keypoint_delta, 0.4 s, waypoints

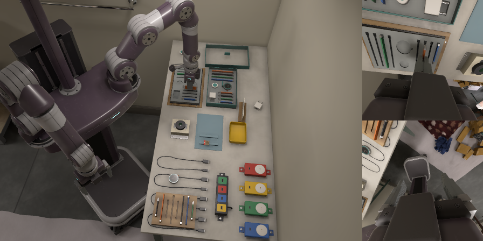R -309 1093 439, 0 100 0, -75 0 -66, 94. L 42 1247 1012, 0 100 -1, -15 -1 -99, 3. Base. Camera 2146, 0 84 54, 100 0 0

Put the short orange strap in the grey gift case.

R500500500500500499500500499 L503527515501501505498501497 B500500500
